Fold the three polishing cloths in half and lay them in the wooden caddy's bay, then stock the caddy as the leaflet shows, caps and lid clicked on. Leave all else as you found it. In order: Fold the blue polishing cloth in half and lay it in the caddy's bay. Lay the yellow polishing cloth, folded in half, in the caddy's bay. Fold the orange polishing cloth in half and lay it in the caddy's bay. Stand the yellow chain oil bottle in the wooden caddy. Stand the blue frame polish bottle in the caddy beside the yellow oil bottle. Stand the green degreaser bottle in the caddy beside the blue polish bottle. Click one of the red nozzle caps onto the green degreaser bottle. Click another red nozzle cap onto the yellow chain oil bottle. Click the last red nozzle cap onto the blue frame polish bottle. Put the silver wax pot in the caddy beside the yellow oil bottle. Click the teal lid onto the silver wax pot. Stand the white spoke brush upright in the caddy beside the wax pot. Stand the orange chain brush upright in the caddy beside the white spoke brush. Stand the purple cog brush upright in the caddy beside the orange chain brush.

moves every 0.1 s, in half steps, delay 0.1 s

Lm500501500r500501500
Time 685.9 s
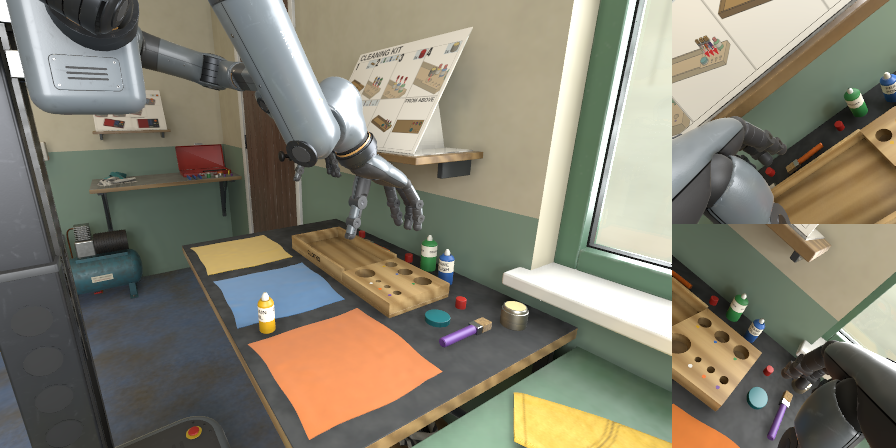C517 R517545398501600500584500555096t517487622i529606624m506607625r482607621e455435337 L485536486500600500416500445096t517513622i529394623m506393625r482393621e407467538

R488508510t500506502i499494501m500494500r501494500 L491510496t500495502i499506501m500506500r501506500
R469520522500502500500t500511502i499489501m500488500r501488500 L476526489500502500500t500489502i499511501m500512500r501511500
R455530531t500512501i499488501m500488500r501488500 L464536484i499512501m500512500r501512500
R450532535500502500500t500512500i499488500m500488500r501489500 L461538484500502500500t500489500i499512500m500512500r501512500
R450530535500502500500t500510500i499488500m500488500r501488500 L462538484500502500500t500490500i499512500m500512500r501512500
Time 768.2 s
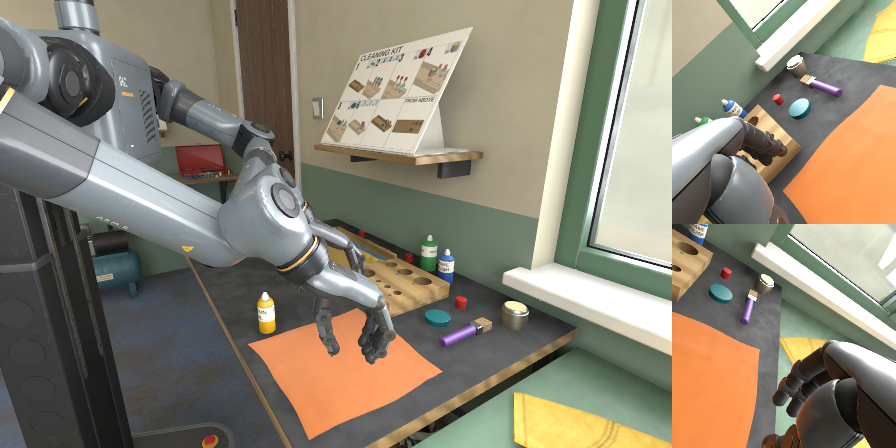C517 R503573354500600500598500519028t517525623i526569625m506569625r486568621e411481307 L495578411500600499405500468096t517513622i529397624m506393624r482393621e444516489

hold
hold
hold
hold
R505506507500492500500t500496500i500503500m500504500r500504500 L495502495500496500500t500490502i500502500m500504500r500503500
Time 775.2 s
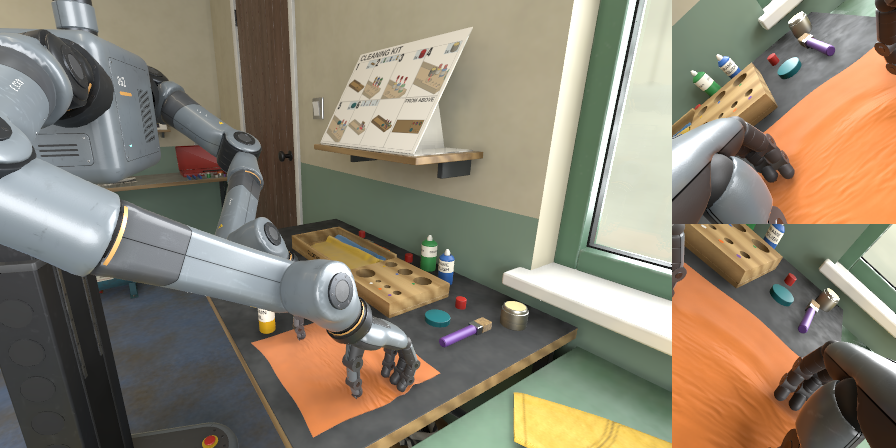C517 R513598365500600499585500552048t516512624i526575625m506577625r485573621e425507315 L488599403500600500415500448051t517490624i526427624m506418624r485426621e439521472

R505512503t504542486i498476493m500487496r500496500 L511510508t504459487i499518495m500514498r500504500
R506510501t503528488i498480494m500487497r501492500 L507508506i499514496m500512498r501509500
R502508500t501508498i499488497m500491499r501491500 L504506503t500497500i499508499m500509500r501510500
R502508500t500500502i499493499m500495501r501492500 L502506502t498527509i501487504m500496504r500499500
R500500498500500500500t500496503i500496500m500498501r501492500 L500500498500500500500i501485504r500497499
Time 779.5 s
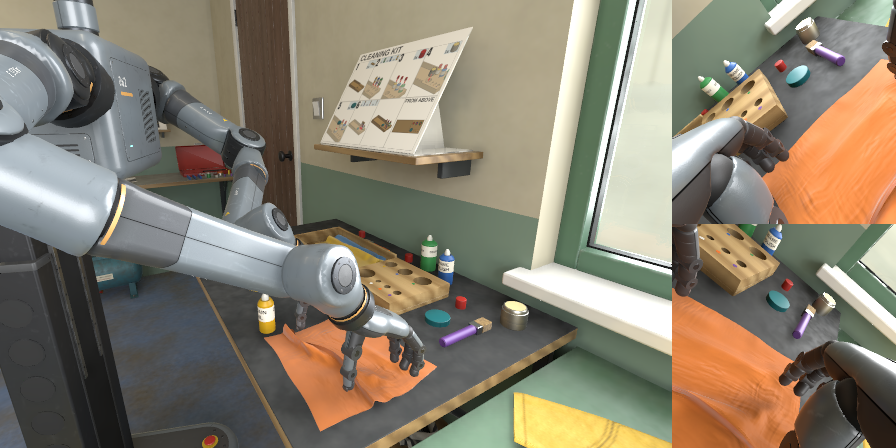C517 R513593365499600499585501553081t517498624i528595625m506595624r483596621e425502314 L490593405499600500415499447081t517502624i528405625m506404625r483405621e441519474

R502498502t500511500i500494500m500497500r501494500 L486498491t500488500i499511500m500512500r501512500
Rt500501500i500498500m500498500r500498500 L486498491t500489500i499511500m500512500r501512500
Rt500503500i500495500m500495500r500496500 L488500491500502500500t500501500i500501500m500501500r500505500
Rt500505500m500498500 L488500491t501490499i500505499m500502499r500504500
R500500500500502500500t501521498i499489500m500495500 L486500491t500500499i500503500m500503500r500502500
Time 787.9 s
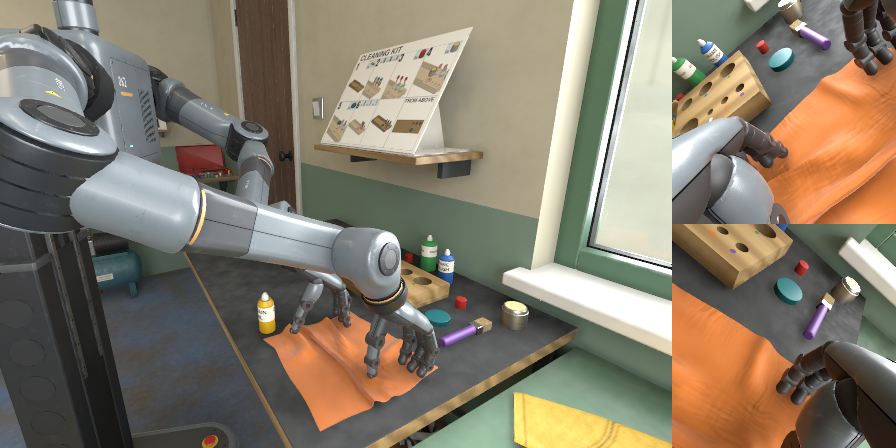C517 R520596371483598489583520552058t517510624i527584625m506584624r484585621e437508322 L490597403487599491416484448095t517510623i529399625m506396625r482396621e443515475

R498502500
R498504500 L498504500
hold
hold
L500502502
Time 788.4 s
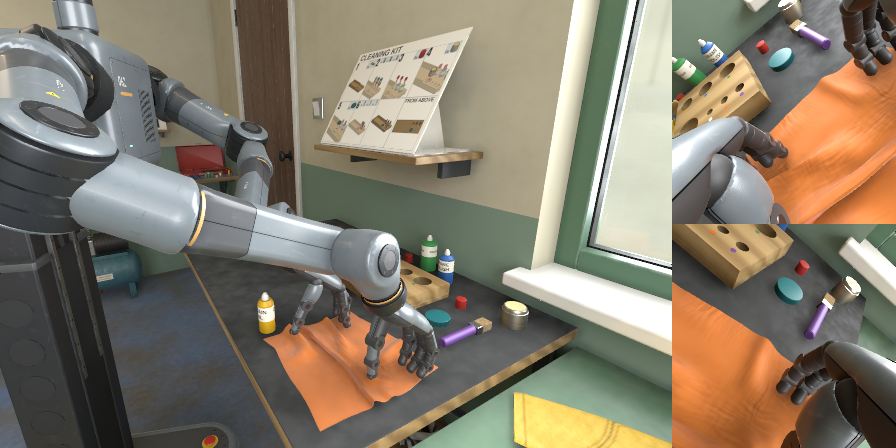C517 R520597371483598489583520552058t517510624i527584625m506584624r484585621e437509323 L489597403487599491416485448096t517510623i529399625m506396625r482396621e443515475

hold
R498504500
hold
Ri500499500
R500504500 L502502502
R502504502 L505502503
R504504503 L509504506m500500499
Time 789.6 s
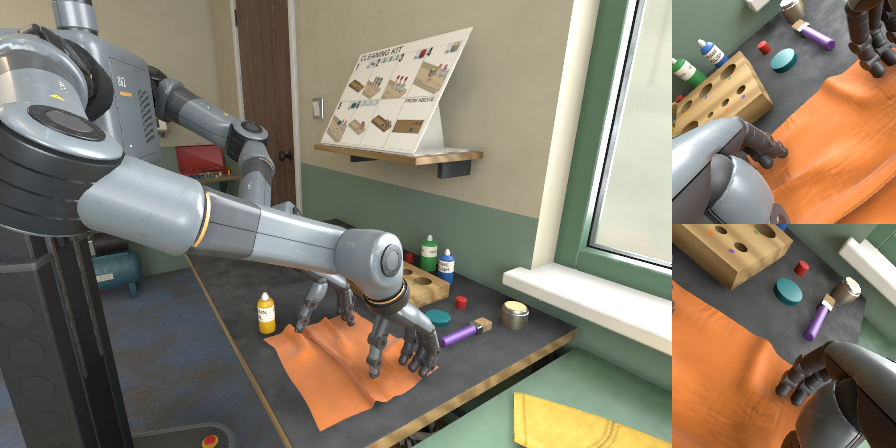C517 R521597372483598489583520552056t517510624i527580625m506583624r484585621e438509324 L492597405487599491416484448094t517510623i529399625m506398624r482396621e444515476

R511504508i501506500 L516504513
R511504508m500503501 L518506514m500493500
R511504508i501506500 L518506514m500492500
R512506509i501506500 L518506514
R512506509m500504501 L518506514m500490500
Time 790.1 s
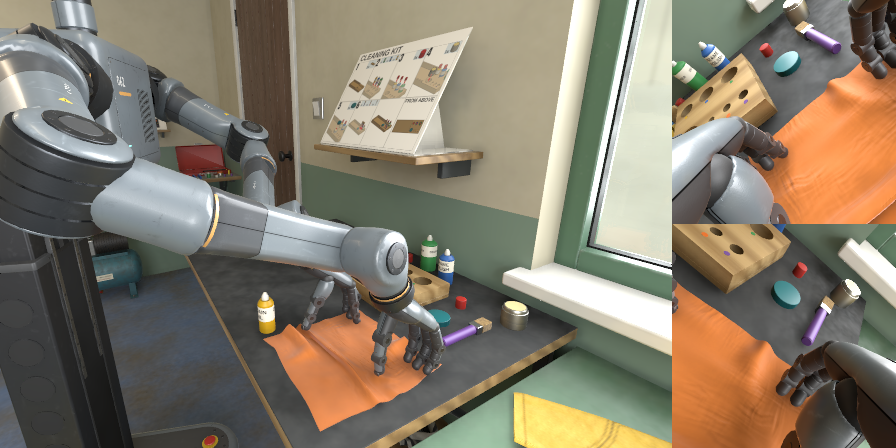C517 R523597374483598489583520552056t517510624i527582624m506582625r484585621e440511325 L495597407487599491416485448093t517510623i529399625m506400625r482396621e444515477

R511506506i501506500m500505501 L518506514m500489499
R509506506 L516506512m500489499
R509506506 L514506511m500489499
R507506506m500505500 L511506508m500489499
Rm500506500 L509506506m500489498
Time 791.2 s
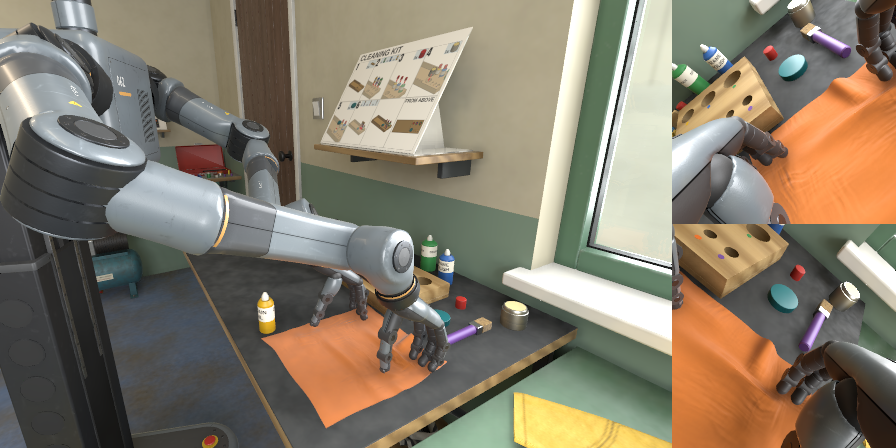C517 R526597375484598489583520552058t517510624i527584625m506585624r484585621e442511327 L499597410488599491416485448096t517510623i529398625m506393624r482396621e444515478

R509506494 Lm500496499
R508504493
R506504493498500502500m500503501 Lm500498500
hold
Ri500500501m500502501 Lm500499500
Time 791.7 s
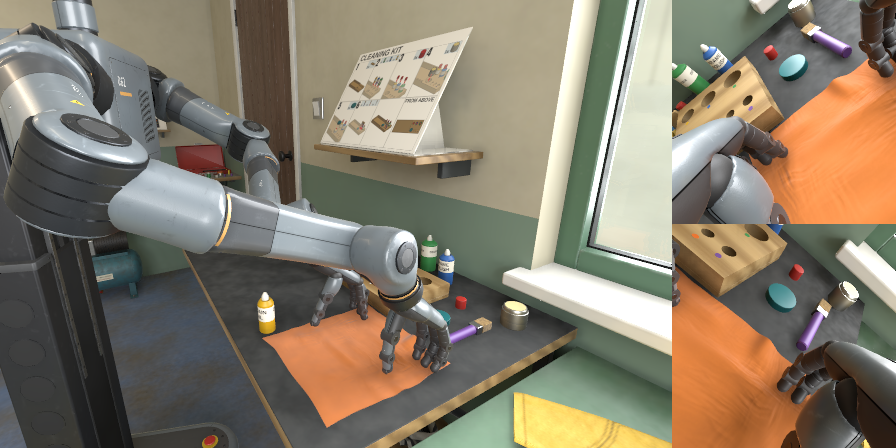C517 R527596374483598489583520552061t517510624i527587625m506586625r484585621e442511327 L499597410488599491416485448096t517510623i529398625m506393624r482396621e444515478

R503506496 Lm500499500
R503504496i500499500m500501500 L502502500m500500501
R503498496 L502496500
R503490496i500499500 L502488498m500501501
R502482498i500498500 L500482498m500502500
R500480500m500498500 L498480500
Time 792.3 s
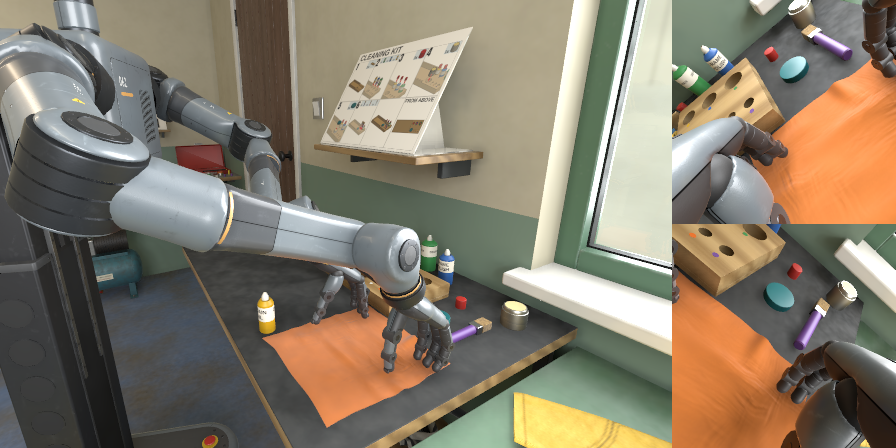C517 R527595374483598488583521552060t517509624i527586625m506586625r484585621e442510327 L499595410487599491416484448096t517510623i529398625m506394625r482396621e444514479

R498486502 L498486502m500502500
hold
Lm500501500
hold
Rt500497500i500503500m500503500r500503500 Lt500495501i500502500m500502500r500502500
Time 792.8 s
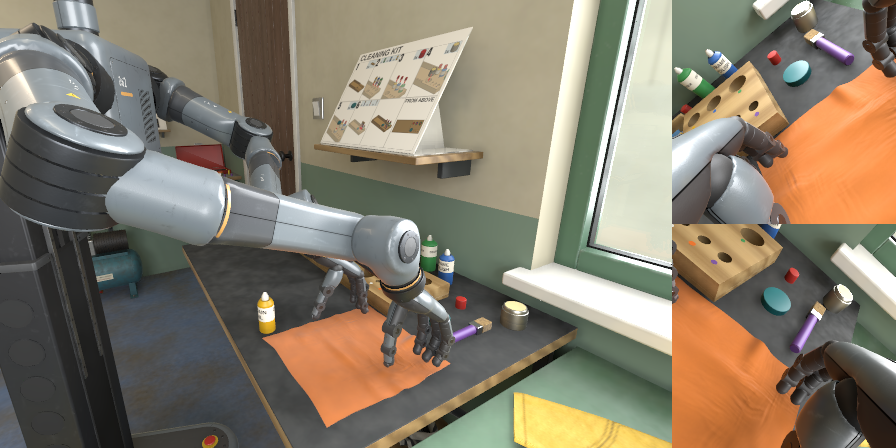C517 R527593374483598488583521552059t517509624i527584625m506585625r484585621e442509326 L499593410487599491416484448096t517510623i529398625m506396625r482396621e445513480

R495500497503500496500t500494500i501506500m500506500r499506500 L496500497502500498500t500489501i499507500m500507500r501507500
R489500494503500495500 L493502494503500496500t500491501i499510500m500511500r501511500
R486500491503500495500 L491502494503500495500t500496500m500511500r501511500
R486502491505500495500 L491502496503500495500t500498500i500500499m500504500r500504500
R488502491506500493500 L491502496503500496500t499498500i500501500m500503500r500503500
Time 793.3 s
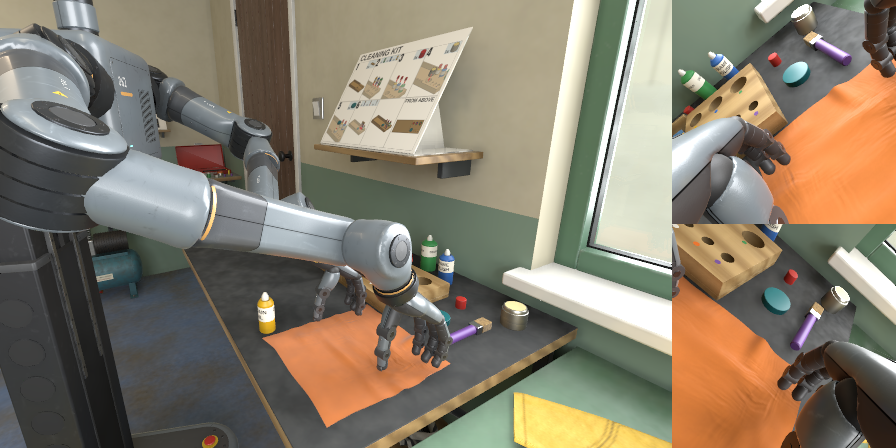C517 R525593372486599491584516552070t516504624i528590625m506590625r484590621e439509324 L498593409490599493416488448075t517500624i528409625m506408625r483408621e445513478

R487502493503500495500 L491500494503500496500t499500500i500498500m500500499
R487500493503500495500 L491500494503500495500t500493500i500504500m500503499
R485500493505500495500 L491502494503500495500t500500499i500500499m500501500
R486502491505500495500 L491502494505500495500t500496500i500502500m500502500
R488502491505502495500 L491500496t500502500m500500501
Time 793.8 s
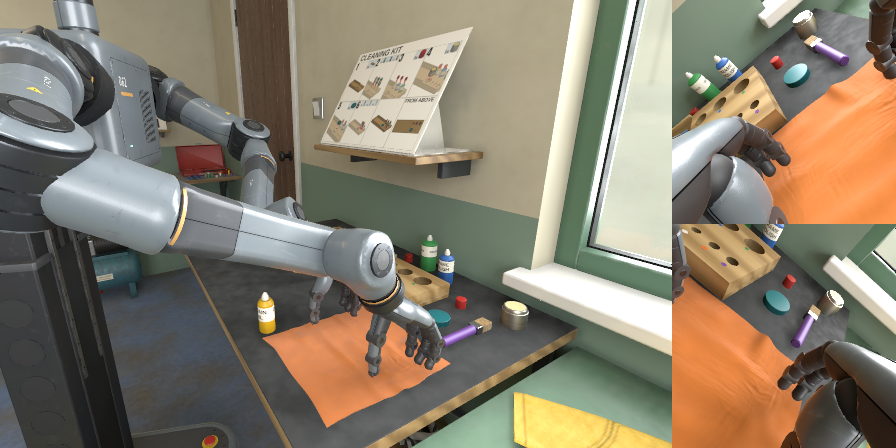C517 R521593370492600495584510553070t516504624i528590625m506590625r484590621e434507320 L495594408494600496415493447069t517496624i528410625m506410624r484410621e444514477

R485502493505502495500 L493500496503500496500
R487500493504500493500 L493502494503500495500m500499500
R488502491504500493500 L491502494503500495500
R485504493503500495500 L491502494503500495500i500499500
R491508496 L495508497
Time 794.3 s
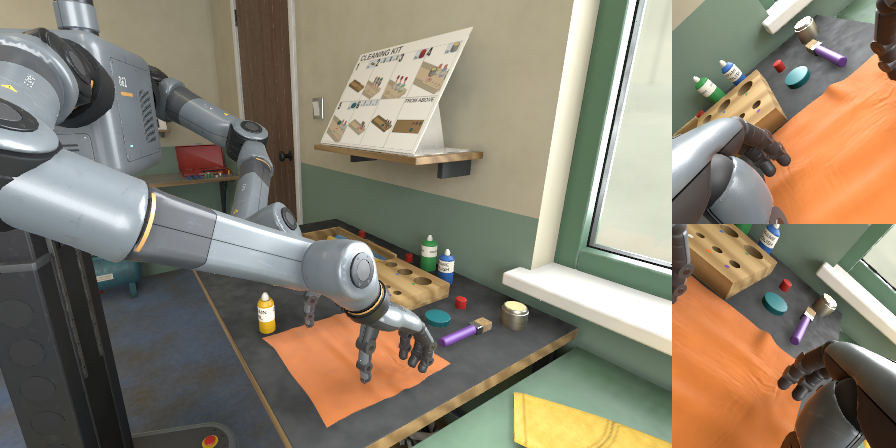C517 R518594368498600498585503553070t516504624i528590625m506590625r484590621e429506317 L494594407498600499415498447070t517497624i527410625m506410625r484410621e444515475

R498512498 L498514500
R500518500 L500518502
R500516500 L500516500
R500510502 L500510500
hold
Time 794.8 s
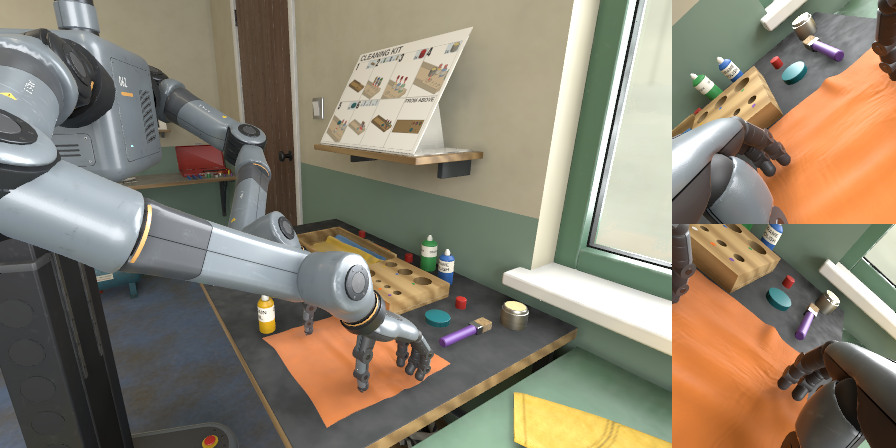C517 R517597368499600499585502553070t516504624i528590625m506590625r484590621e428508317 L493598406499600499415499447071t517497624i528410625m506409624r484410621e442517473

hold
hold
hold
R500502498 L500500500
R500504498 L500504500
R500506500
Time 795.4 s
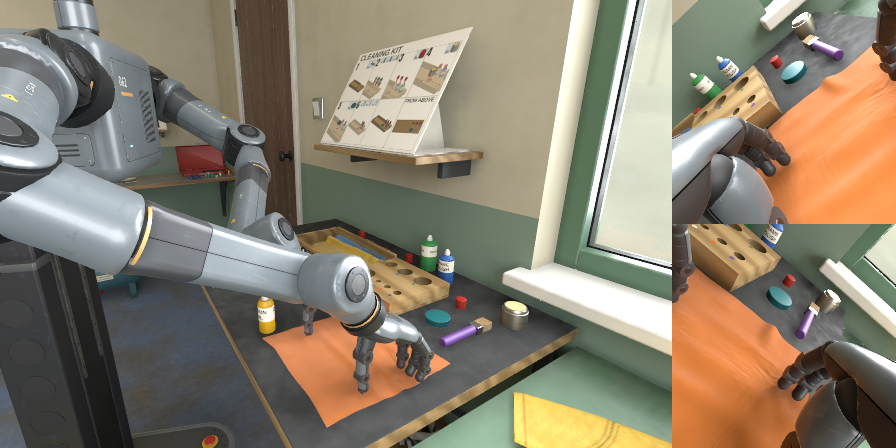C517 R517598368499600499585502553070t516504624i528590625m506590625r484590621e428509317 L493598406500600499415499447071t517497624i528410625m506409624r484410621e442517473

R500506502 L500504500
R498506502 L500506500
R498508500m500501500 L500506500
L500506500t500496500i500501500m500502500r500504500
L500508500t500489500i500505500m500504500r500505500
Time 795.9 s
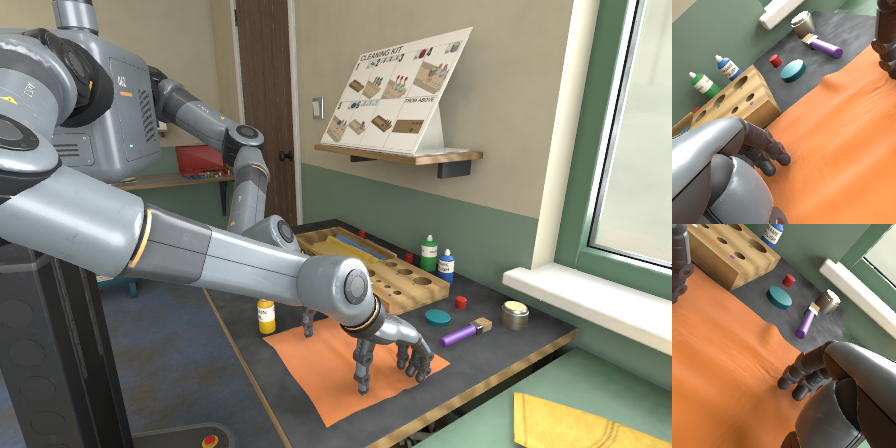C517 R518598368500600499585501553070t516504624i528590625m506590624r484590621e428509317 L493599406500600500415500447071t517497624i528410625m506409624r484410621e442517472

Lt501482500i499509500m500506500
L500506500t501484500
R500506502502500502500 Lt501489500i500505500m500505500r500503500
Li500504500m500504500r500505500
Lt500496499r501506500
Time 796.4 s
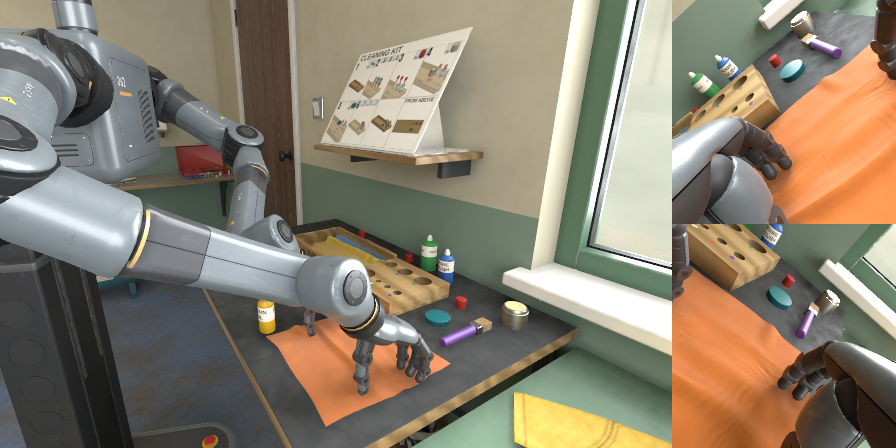C517 R518598368500600500585500552070t516504624i528590625m506590624r484590621e428510317 L493599406500600499415499447057t517489624i527415625m506415624r484416621e442517473

Lt500498499i500502499
Lm500502500r500503500
Lt500498500i500503500m500503500r500503500
Rm500501501
R498506500 Lt500498500i500501500r500502500
R498508500 L498506500500500502500t500499500
hold
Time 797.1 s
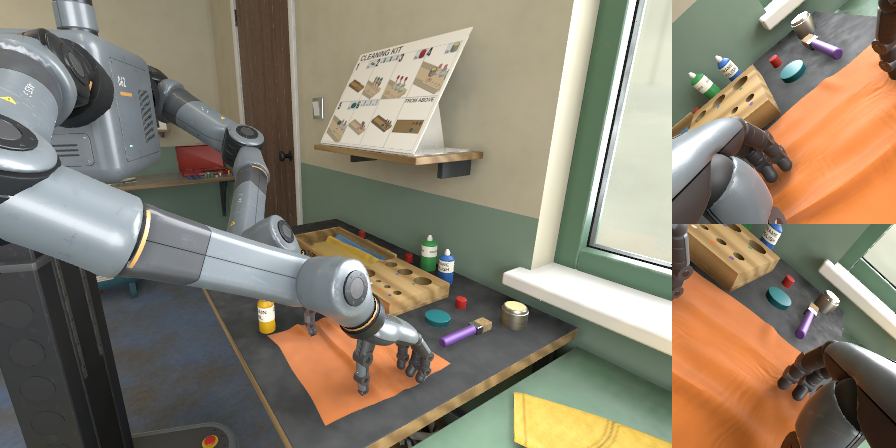C517 R518598368500600500585500553070t516504624i528590625m506590624r484590621e428509317 L493599406500600499415500447054t517488623i527418624m506418624r485423621e442517472

R498508502500500502500m500502501 Lr500501499
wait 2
Rt500503500i500498500m500497500r500497500 Lt500495500i500503500m500503500
Rt500505500i500496500m500495500r500495500 L500508502t501482498i499510500m500507500
Lt503467493i499518498m500512498
Rt500504500i500496500m500495500r500495500 L498506500t504459487i498523495m500516497r500502500
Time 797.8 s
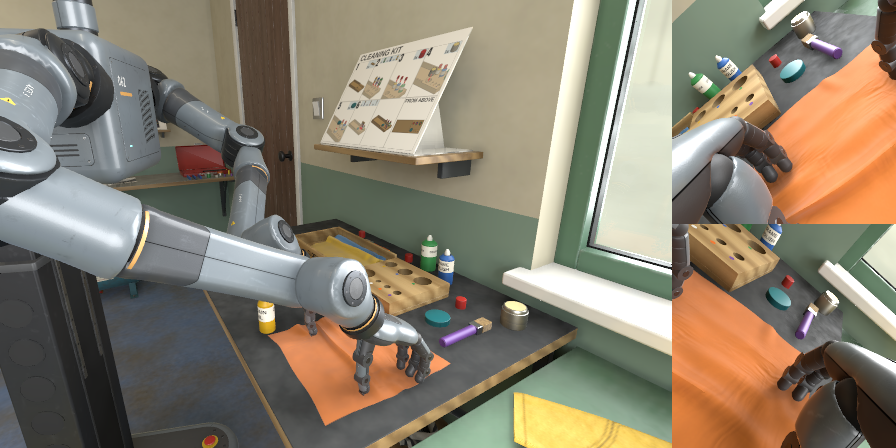C517 R518598368500600500585500553067t516506624i527588625m506589624r484588621e427510317 L493599406500600499415500447049t517485623i527420624m506419624r485424621e442517473

Rt500504500i500496500m500495500r500495500 Lt503469488i498524494m500515497r501506500
R496508499i500496500m500495500r500495500 L496506497t502482493i499518495m500513498r501510500
Rt500505500i500496500r500495500 Li499513497m500510499r501510500
Ri500496500m500500501r500495500 L500504500500500502500t501490496i499515495m500508499r501509500
Rt501504500i500495500r500495500 Lt502488494i499517494m500507499r501507500
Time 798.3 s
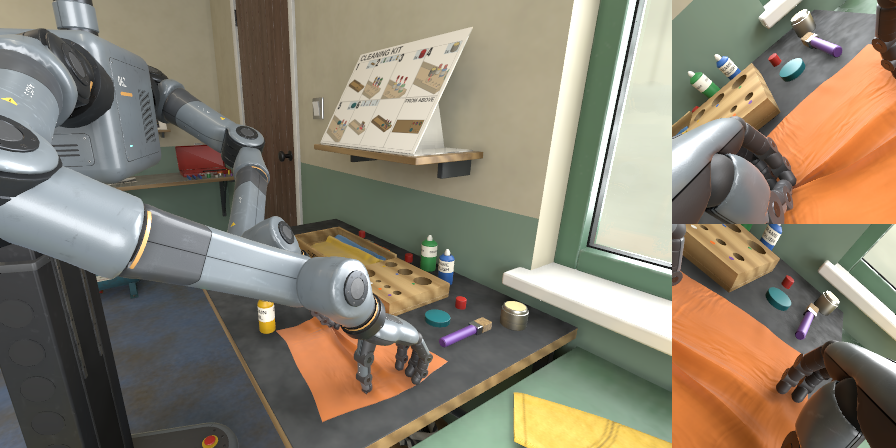C517 R518598368500600500585500553060t516509624i527584625m506587624r484580621e428510317 L493600406500600499415499447000t519448615i525439622m506440621r486434621e441518472

Rt501504500r500495500 L498506500t502486493i499518494m500508498r501506500
Rt500504500i500495500r500495500 Lr500505500
Rt500504500i500495500r500495500 Lt503484492i498519493m500508498r500504500
Rt500504500i500495500r500495500 Lt503483491i498520492m500509497r500504500
Rt500504500i499495500r500495500
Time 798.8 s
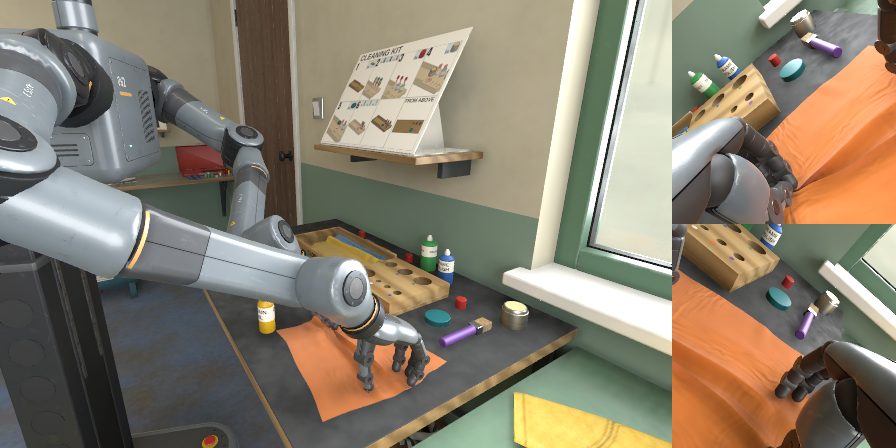C517 R518598368500600500585500553053t517514624i526578625m506588625r485573621e427510317 L493599406499600499415499447000t518448616i524443623m506445622r487443621e441518472

R498510500t500504500i499494500r500495500 L500508500t504482489i498520491m500509496r500503500
Rt500504500i499494500r500495500 L500506498t504481489
Rt500504500i499493500r500495500 Lr500502500
Rt500505500r500495500 Lm500509496
Rt500505500i500498499m500501500r500495500 Li498520491
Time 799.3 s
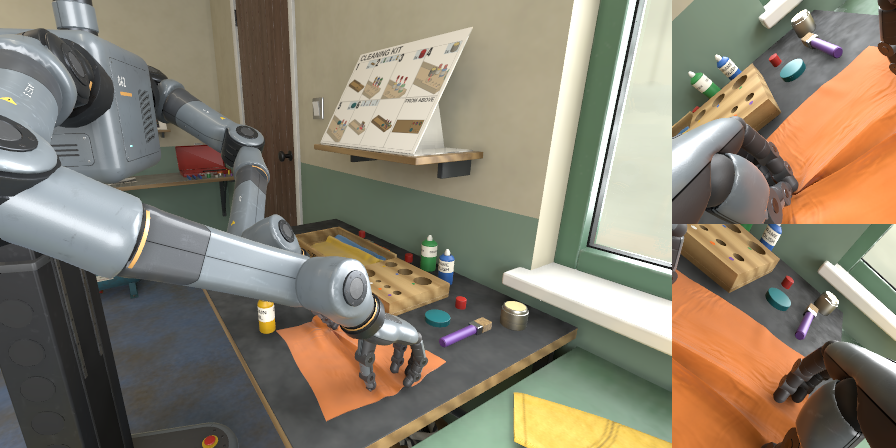C517 R518598368500600500585500553046t517518624i526573626m506587625r486565621e428510317 L493599406499600499415499447000t518448617i524443624m506446623r487447621e441518472

R496510499t500505500r500495500 L500506500
Rt500505500r500495500 Lm500510496
R498508500t500505500r500495500 Lt504480488i498521490r500501500
Rt500506500r500494500
Rt500506499r500494500
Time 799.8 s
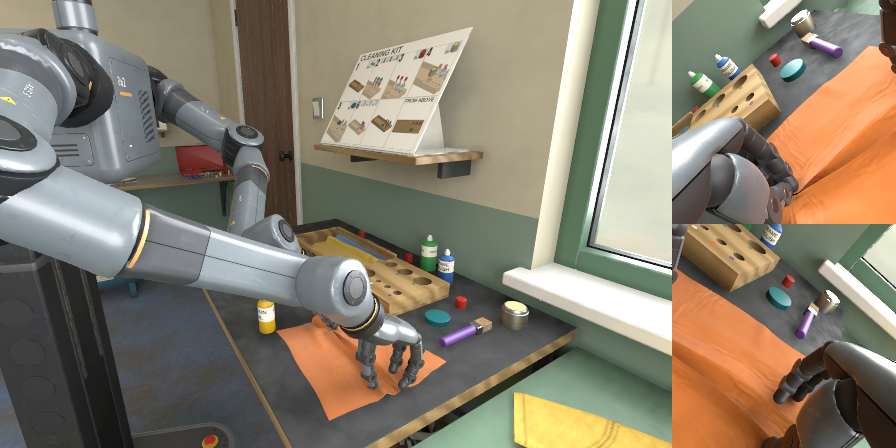C517 R517598368500600500585500552041t517522624i526571625m506589625r487557621e428509317 L493599406499600499415499447000t517448617i524444624m506447623r487448621e442518473

Rt500503499r500500501
Rt502518495i499491498m500494499r498521500
Rt503531489i499483495m500490499
Rt505537483i498479493m500487498
Rt503526487i499484494m500488498r500503499
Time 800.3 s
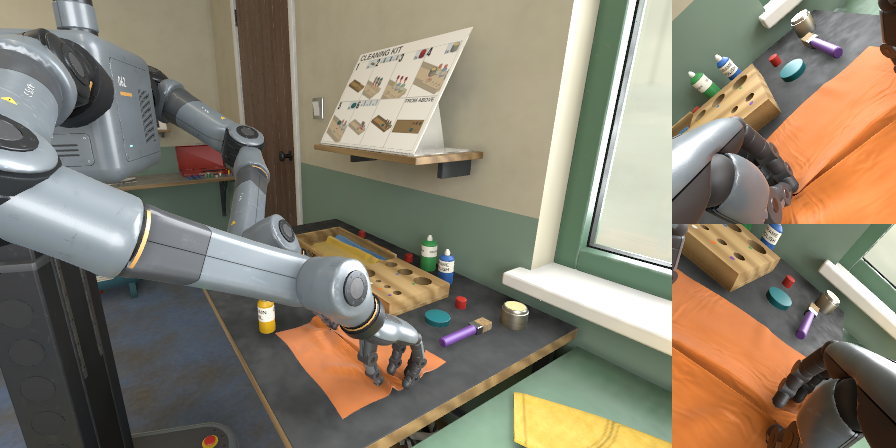C517 R518599368500600500585500553018t518540620i525563623m506586624r485569622e428510317 L493599406499600499415499447000t517448617i524444624m506447623r487449621e442518473

R498506498t502514493i499487496m500491499r500497500
R498506498i499485496m500493500r500495500
R498508498t503513494i499483495m500495500r500495500
Rt504514493i499482494m500495500r500495500
Rt504516491i498481492m500496499r500496500
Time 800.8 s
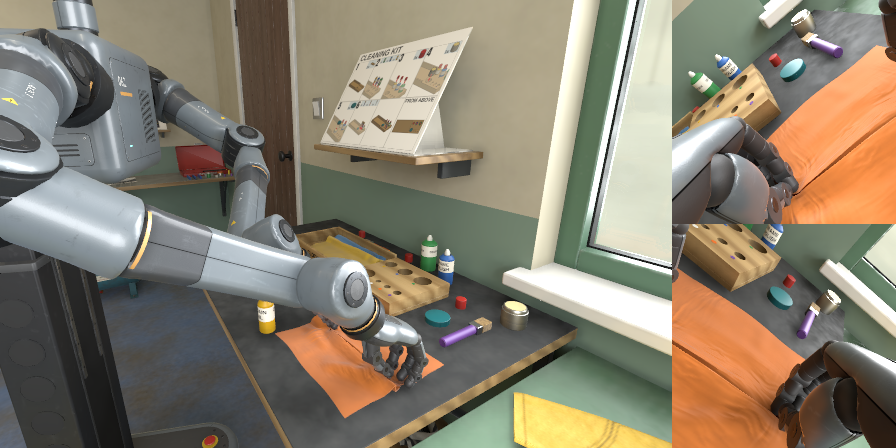C517 R518599368500600500585500553000t517554615i525558623m506570622r485569621e428510317 L493599406499600499415499447000t517448617i524444624m506447623r487449621e442517473

R498510498t505516491i498481492m500496500r500496500
Rt505517490i498480491m500497499r500497500
Rr500497500
Rt506517490i498480491m500498499
Rr500498500
Ri498479492m500497500
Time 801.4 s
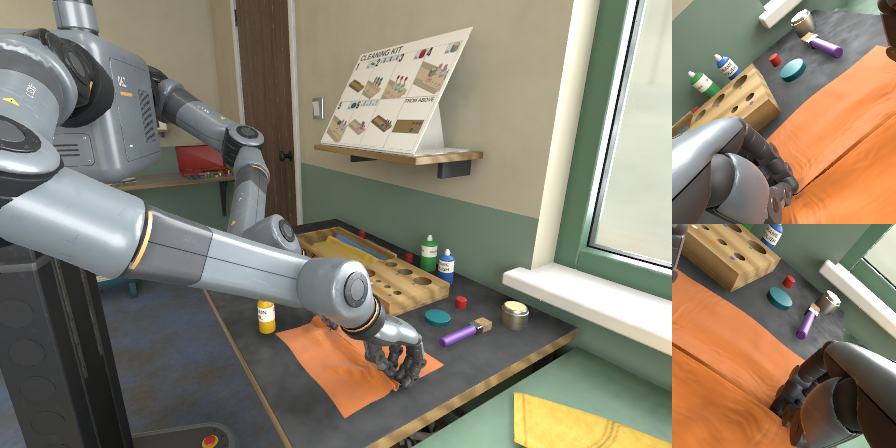C517 R518599368500600500585500553000t515558615i524557623m506566622r486562621e428510318 L493599406499600499415499447000t517448617i524444624m506447623r487449621e442518473

Ri498479491
Rt507517490r500499500
Rt502482508i500503501m500505502
R496506497t502486508m500499502r500494500 L500502498
R496500497t502489507 L500496498
R498496498t502495504r501494500 L500490500m500510495
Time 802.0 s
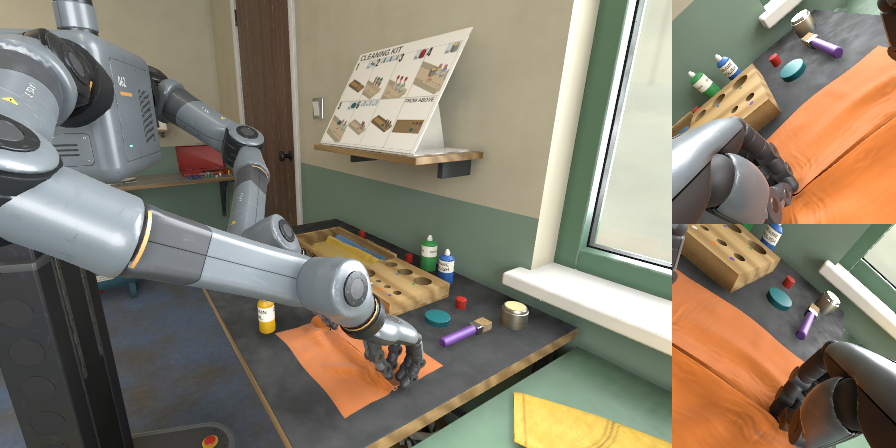C517 R517598368500600500585500553000t515550620i524557624m506567624r486559621e428510317 L493599406499600499415499447000t517448617i524444624m506447623r487449621e442517473

R498492500t501499501m500496500r501494500 L500488500t505479487
R500486502m500496500r501494500 L500486502502498498500
R500484502m500496500r501494499 L498484502
R500486502m500496500 L500486500r500501500
Rm500496500
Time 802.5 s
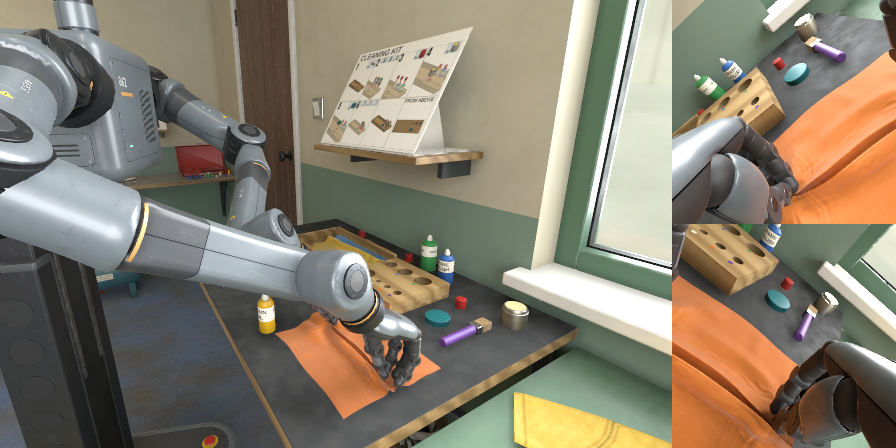C517 R517596368499600500585501552000t517546623i525559625m506561624r487549621e427508316 L493596406499600500415499447000t517448617i524444624m506447623r487449621e442516473

Rm500496500
R500500500m500496500
Rm500495500
R500498500m500495500
R500494502m500495500
